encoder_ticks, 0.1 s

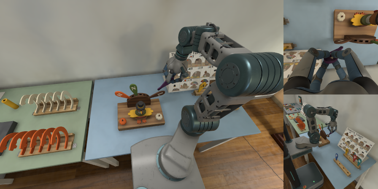R joints 41 -38 -11 119 -18 70 -32, 456 -74 241, 2 10 -99, 70 70 9, 13, tips 0 -16 156, 15 0 157, 0 16 156, -14 0 157. Torso joints 579. Base. Head -7 54. Camera 13 154 742, 58 -8 -81, -13 -99 0
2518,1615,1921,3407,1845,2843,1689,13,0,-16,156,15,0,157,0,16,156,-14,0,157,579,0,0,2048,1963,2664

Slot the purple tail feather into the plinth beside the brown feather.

2513,1631,1907,3446,1690,2813,1821,0,0,-8,153,3,1,151,2,4,150,2,1,148,579,0,0,2048,1963,2664
